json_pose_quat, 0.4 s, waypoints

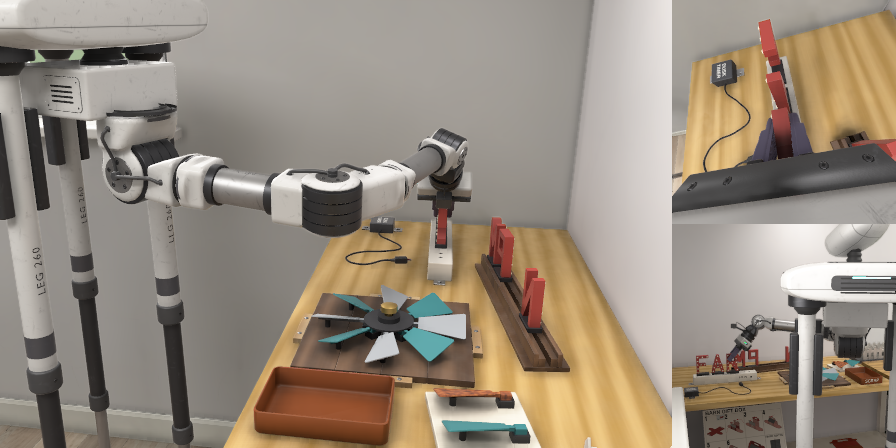R 592 536 116, -24 61 -76, 93 37 1, 18. Base. Camera 1094 -792 535, -48 82 -31, 86 51 1
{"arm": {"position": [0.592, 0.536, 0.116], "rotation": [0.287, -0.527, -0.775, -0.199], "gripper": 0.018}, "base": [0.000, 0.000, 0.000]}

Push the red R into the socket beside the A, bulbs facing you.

{"arm": {"position": [0.593, 0.537, 0.116], "rotation": [0.288, -0.527, -0.774, -0.199], "gripper": 0.044}}
